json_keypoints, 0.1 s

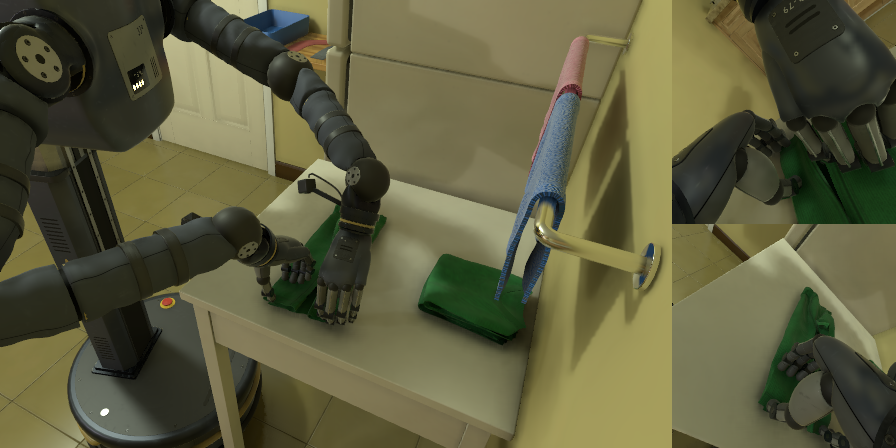R 410 -194 820, 6 -2 -100, 31 95 0, 41, tips 15 19 124, 21 75 125, 4 75 125, -13 76 122, -28 77 109. L 510 -218 819, 0 2 -100, 21 98 2, 41, tips 15 -19 124, 21 -75 125, 4 -75 125, -13 -75 122, -28 -77 110. Base. Camera 571 -769 1422, -9 79 -61, 99 14 4
{"right": {"points": [401.7, -191.2, 939.8, 400.0, -222.5, 820.1, 419.0, -164.8, 820.1], "thumb": [14.9, 19.3, 123.9], "index": [21.3, 75.2, 125.4], "middle": [4.0, 75.0, 125.4], "ring": [-12.8, 75.7, 121.9], "little": [-27.5, 77.1, 109.1]}, "left": {"points": [510.5, -220.6, 939.0, 516.8, -188.3, 819.7, 504.2, -247.9, 818.4], "thumb": [15.1, -18.9, 124.2], "index": [21.3, -74.5, 125.5], "middle": [3.9, -75.2, 125.2], "ring": [-12.5, -75.4, 121.9], "little": [-27.6, -76.9, 109.6]}, "base": [0.0, 0.0, 0.000]}

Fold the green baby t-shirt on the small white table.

{"right": {"points": [401.6, -190.5, 937.7, 399.9, -221.8, 817.9, 418.9, -164.0, 818.0], "thumb": [15.1, 19.8, 123.9], "index": [20.5, 75.1, 125.4], "ring": [-12.7, 74.9, 121.9], "little": [-27.6, 77.2, 109.1]}, "left": {"points": [510.3, -220.0, 936.8, 516.7, -187.1, 817.5, 504.0, -247.5, 816.2], "thumb": [15.4, -19.3, 124.2], "index": [20.3, -75.5, 125.5], "middle": [4.0, -75.6, 125.2], "ring": [-12.5, -75.5, 121.9], "little": [-27.4, -76.3, 109.6]}}
